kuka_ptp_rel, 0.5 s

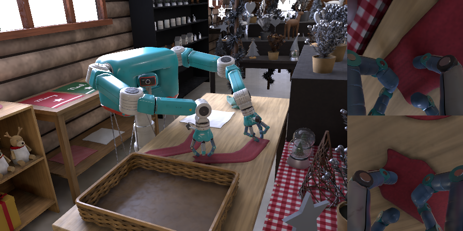R joints 78 27 -77 64 83 -80 11, 551 -114 824, 0 0 -100, 76 66 0, 32, tips 0 -23 121, 19 0 91, 0 23 123, -19 0 91. L joints 81 30 -88 60 -111 58 -27, 659 172 822, 43 6 -90, 14 -99 0, 32, tips 0 23 121, 19 0 91, 0 -23 123, -19 0 91. Torso joints 417. Base. Camera 1271 -971 1445, -67 65 -36, 71 70 -7

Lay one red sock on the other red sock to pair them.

R: PTP_REL {A1 -0.69, A2 -0.91, A3 -0.18, A4 -1.46, A5 -0.50, A6 0.71, A7 -0.66}
R: GRIP(32.0)
L: PTP_REL {A1 -0.74, A2 -0.92, A3 -0.23, A4 -1.45, A5 -0.25, A6 -0.86, A7 -0.31}
L: GRIP(32.4)
